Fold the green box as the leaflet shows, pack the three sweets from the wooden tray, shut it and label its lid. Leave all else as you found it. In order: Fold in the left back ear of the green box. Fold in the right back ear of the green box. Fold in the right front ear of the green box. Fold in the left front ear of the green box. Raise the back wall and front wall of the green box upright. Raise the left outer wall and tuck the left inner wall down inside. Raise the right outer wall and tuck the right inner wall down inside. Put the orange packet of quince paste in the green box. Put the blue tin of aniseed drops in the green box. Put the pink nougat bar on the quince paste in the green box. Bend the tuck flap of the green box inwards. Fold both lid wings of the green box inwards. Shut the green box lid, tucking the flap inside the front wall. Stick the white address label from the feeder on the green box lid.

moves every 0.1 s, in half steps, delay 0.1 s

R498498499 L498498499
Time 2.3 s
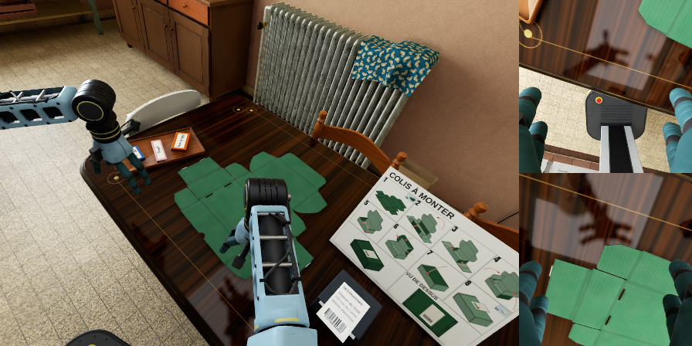C546 R517644325500600500410500544112t519434631i519566631m481566631r481434631e516585248 L431637373500600500590500456112t519566631i519434631m481434631r481566631e356589355

L498500501
L505502503503504497500
L515504510510512491500
L530506518518520482500e497494505
L546506528526532476500e496490507
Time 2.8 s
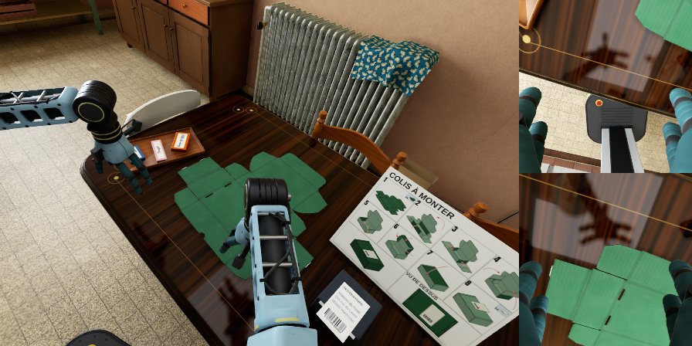C546 R517644325500600500410500544112t519434631i519566631m481566631r481434631e516585248 L432638373501600501589499455112t519566631i519434631m481434631r481566631e356589355

L559504537535542469500e495488510
L575500541544556464500e493486511
L588492543553570459500e491484511
L597482540564584456500e489482512
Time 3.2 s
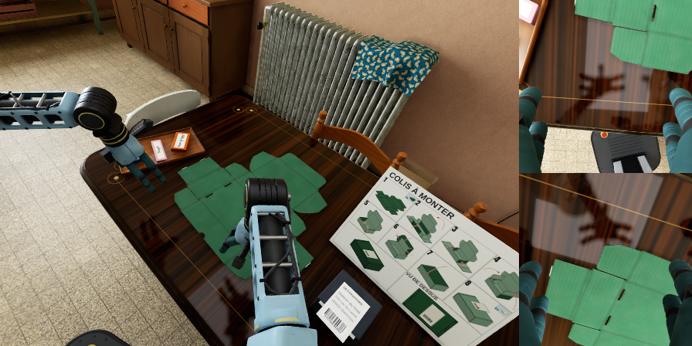C546 R517644325500600500410500544112t519434631i519566631m481566631r481434631e516585248 L441639379517597516578496437112t519566631i519434631m481434631r481566631e356587357

L601466537577596457500e483478513
L598450529592610458500e478474517
L591434519610624461500e472468519
L577420500628636467500e466462520
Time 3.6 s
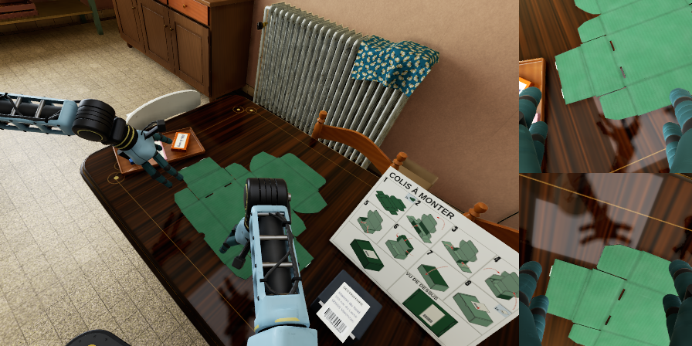C546 R517644325500600500410500544112t519434631i519566631m481566631r481434631e516585248 L459633387554576535533519407112t519566631i519434631m481434631r481566631e354584359

L558408477650648472500
L534394452678656481500
L507388438706660485500
L481392428726656490500
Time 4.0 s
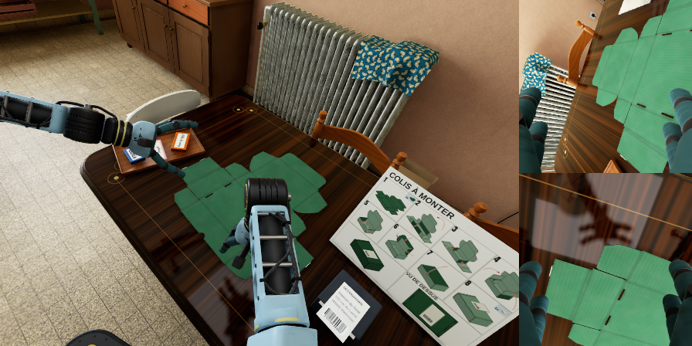C546 R517644325500600500410500544112t519434631i519566631m481566631r481434631e516585248 L470617384589539524476584451112t519566631i519434631m481434631r481566631e348577362

L455410426737650491500e456426519
L432440431737644491500e456426515
L412472441730642488500e462428511
L392502459717640492500e460432506
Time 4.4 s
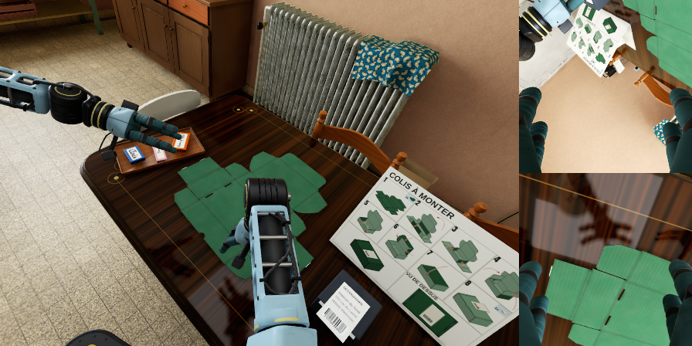C546 R517644325500600500410500544112t519434631i519566631m481566631r481434631e516585248 L464603372595528486494560580112t519566631i519434631m481434631r481566631e341566365

L375526480699640496500e461436501
L364540505680636503500e464442498
L358546527660632511500e465444496
L357544546639624518500
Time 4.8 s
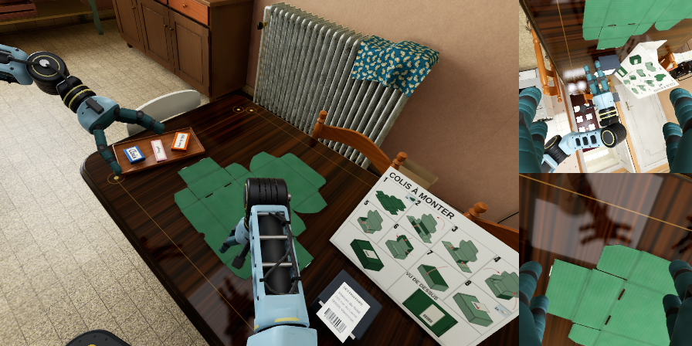C546 R517644325500600500410500544112t519434631i519566631m481566631r481434631e516585248 L448606368579552467553471580112t519566631i519434631m481434631r481566631e334556366

L363536557618612524500
L374526562595600526500
L389516562577584527500
L408508554560568526500
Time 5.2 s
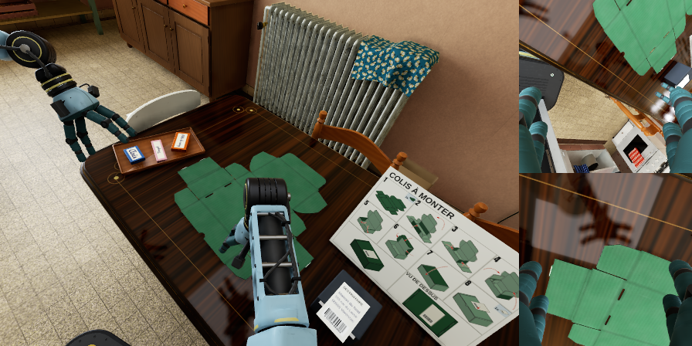C546 R517644325500600500410500544112t519434631i519566631m481566631r481434631e517585248 L424614377548584474586449495112t519566631i519434631m481434631r481566631e328549364

L429504542544550522500
L452500529528534517500
L471500515
hold
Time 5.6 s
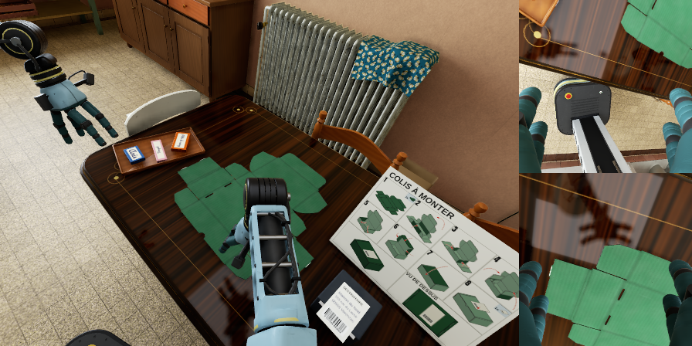C546 R517644325500600500410500544112t519434631i519566631m481566631r481434631e517585248 L413615384532593484585464461112t519566631i519434631m481434631r481566631e326546363

hold
hold
L499498498
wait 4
L497498497
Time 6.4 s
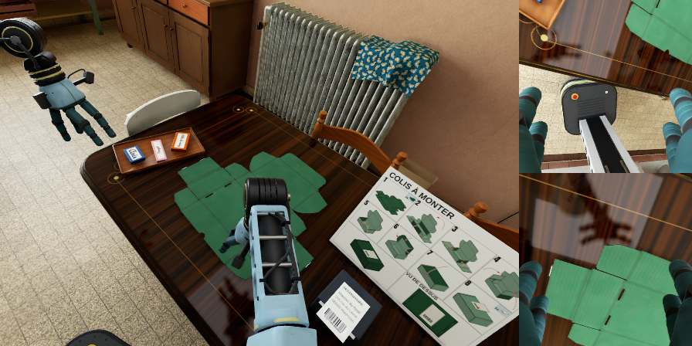C546 R517644325500600500410500544112t519434631i519566631m481566631r481434631e517585248 L412615384531594485585466459112t519566631i519434631m481434631r481566631e326546363

hold
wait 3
R500498500
R500498508505496496500
R501496525514488492500e502492506
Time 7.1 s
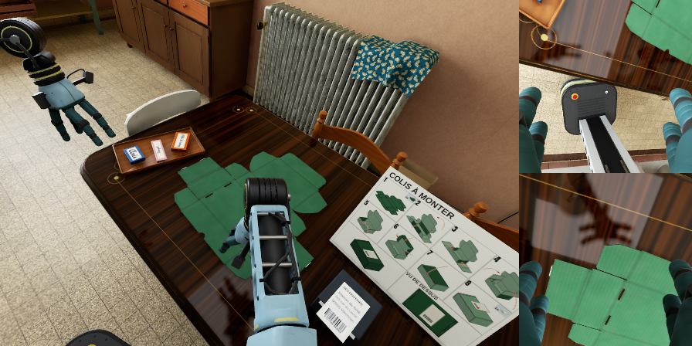C546 R517644325500600500410500544112t519434631i519566631m481566631r481434631e517585248 L412615384531594485585466459112t519566631i519434631m481434631r481566631e326546363

R501490548525476486500e506486507
R501482573537464479500e511478507
R497472595550450473500e513474509
R486456615561436465500e517468508
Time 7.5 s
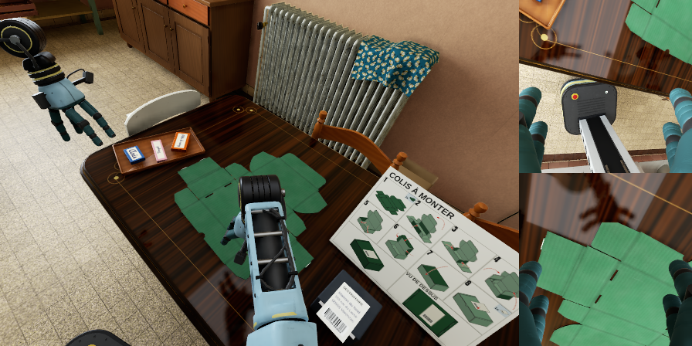C546 R517643332505599511406501534112t519434631i519566631m481566631r481434631e517583249 L412615384531594485585466459112t519566631i519434631m481434631r481566631e326545363

R466440627571420458500e518464505
R443422633580406452500e519462507
R412414634585392442500e515466510
R376406630592378429500e510474520
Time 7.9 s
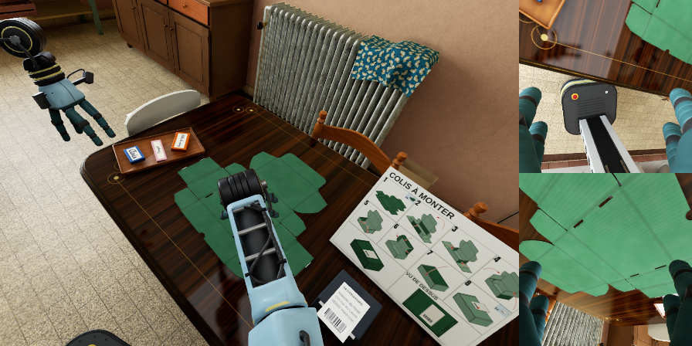C546 R513634355513583554402520493112t519434631i519566631m481566631r481434631e520578250 L412615384531594485585466459112t519566631i519434631m481434631r481566631e326545363

R351382623602374422500e509474531
R335342607608374427500e510466541
R326320574604372436500e512452547
R322336527585366442500e512440549
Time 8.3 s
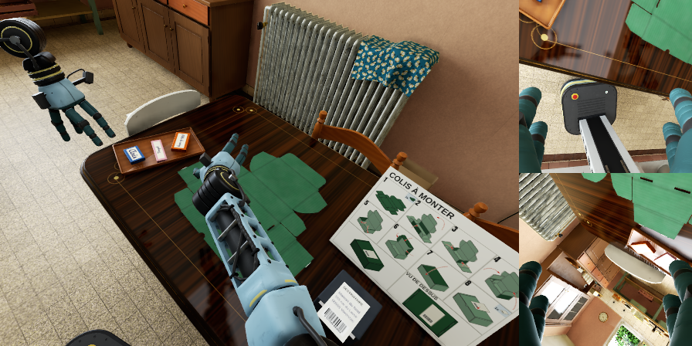C546 R494617374495547588431562462112t519434631i519566631m481566631r481434631e522574255 L412615384531594485585466459112t519566631i519434631m481434631r481566631e326545363

R329388473559362437500e512432547
R360458429528364425500e509434539
R412522399500376415500e506432536
R475566388478394404500e504434528
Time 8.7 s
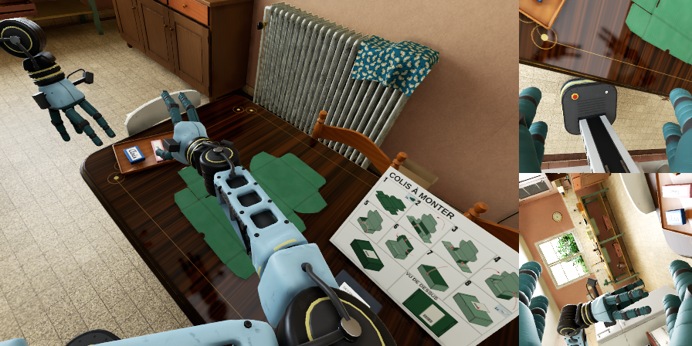C546 R464595373437526573495593463112t519434631i519566631m481566631r481434631e524564262 L412615384531594485585466459112t519566631i519434631m481434631r481566631e326545363

R537588391464414400500
R586586404458436400500
R616572420457456404500
R625550436462474413500
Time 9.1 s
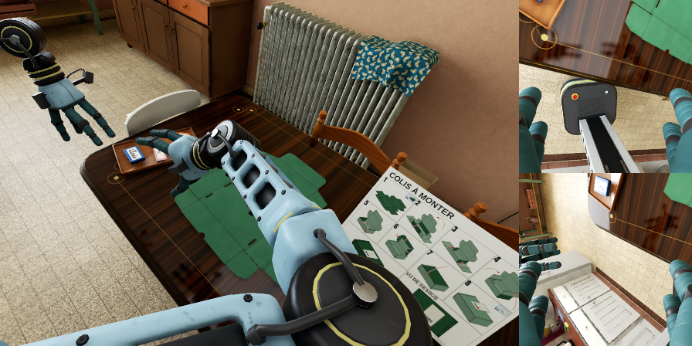C546 R468609356437569535558572462112t519434631i519566631m481566631r481434631e524553265 L412615384531594485585466459112t519566631i519434631m481434631r481566631e326545363

R615530452468484428500
R592516465478492446500
R558506479486496467500
R532502488
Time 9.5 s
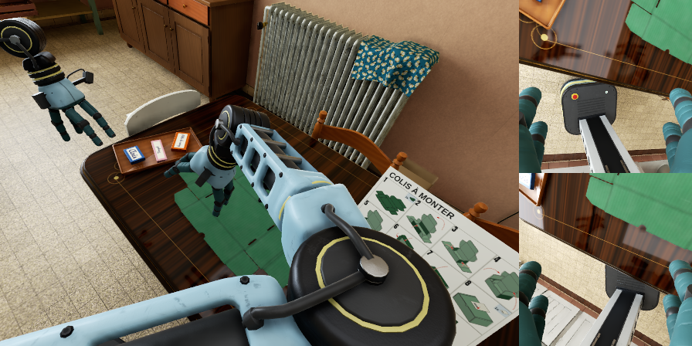C546 R486615348464592517582540460112t519434631i519566631m481566631r481434631e524546266 L412615384531594485585466459112t519566631i519434631m481434631r481566631e326545363

hold
hold
R499498498499500498500
hold
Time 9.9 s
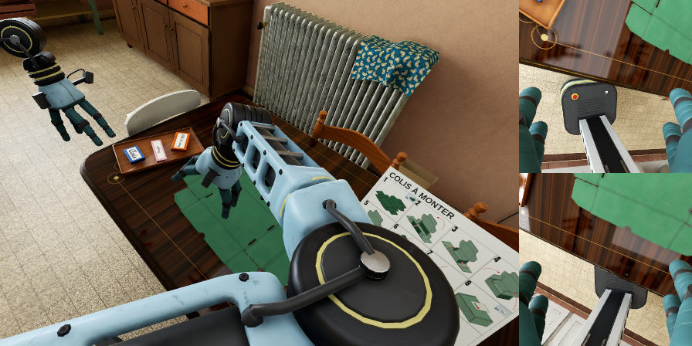C546 R488615347469594515584535459112t519434631i519566631m481566631r481434631e524545266 L412615384531594485585466459112t519566631i519434631m481434631r481566631e326545363

hold
B502500498
B509501490
B519502478
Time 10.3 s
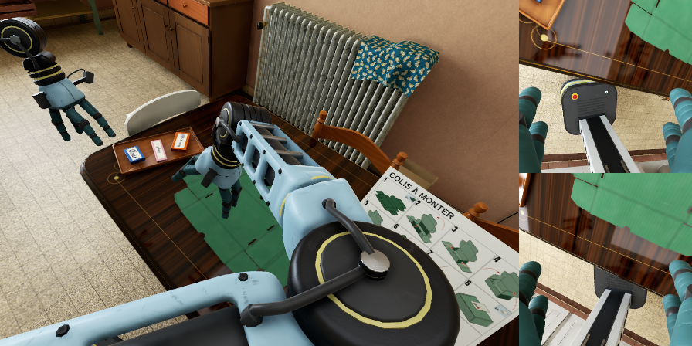C546 R489615347469594515584534459112t519434631i519566631m481566631r481434631e524545267 L412615384531594485584466459112t519566631i519434631m481434631r481566631e326545364

B529502465
B538502455
B545503448
B549503443
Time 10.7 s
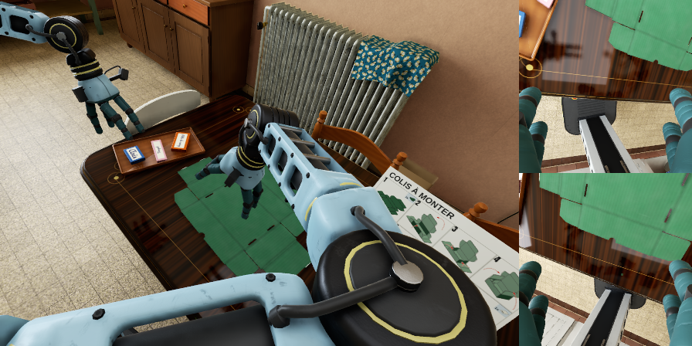C546 R503615349471594518579534450112t519434631i519566631m481566631r481434631e529545266 L431615394529594481579466450112t519566631i519434631m481434631r481566631e341545380

B550503441
B549502443
B545502447
B539502454
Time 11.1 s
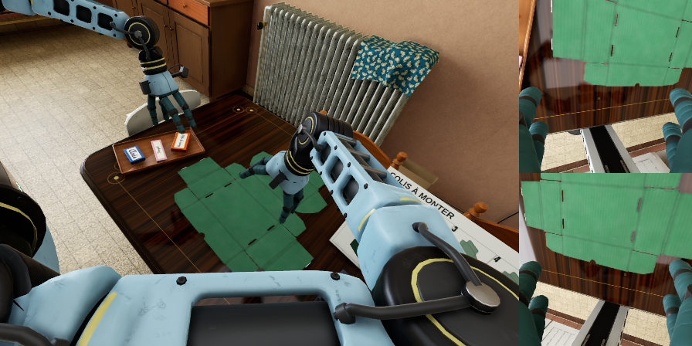C546 R526615349475594523570534437112t519434631i519566631m481566631r481434631e537545262 L463615406525594477570466437112t519566631i519434631m481434631r481566631e371545407

B531503464
B521502475
B510501487
hold
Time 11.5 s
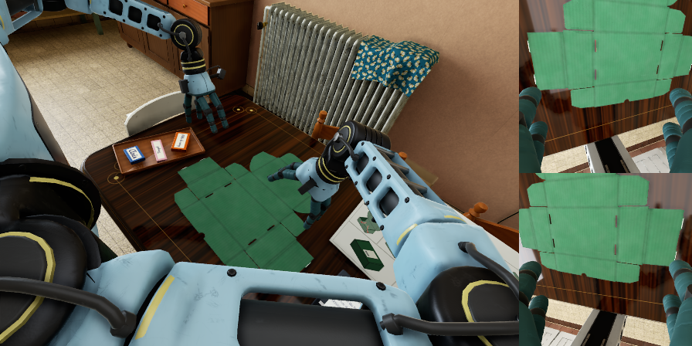C546 R539615347477594525563534430112t519434631i519566631m481566631r481434631e542545258 L482615410522594474563466430112t519566631i519434631m481434631r481566631e392545422

hold
hold
hold
hold
